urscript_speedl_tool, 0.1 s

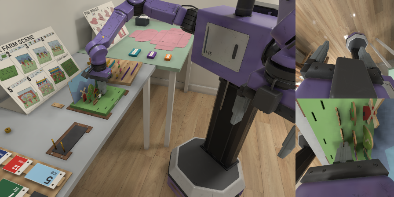R -219 549 811, 0 100 0, -94 0 33, 2. L 224 289 279, 0 100 0, -55 0 84, 94. Base. Camera 595, 0 59 81, 100 0 0

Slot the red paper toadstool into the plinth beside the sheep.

speedl(in_tool([0.000, 0.000, 0.000, 0.00, 0.00, 0.00]), a=5) # right
rq_move(211) # right
speedl(in_tool([0.000, 0.000, 0.000, 0.00, 0.00, 0.00]), a=5) # left
rq_move(0) # left
set_base([0.000, 0.000, 0.00])
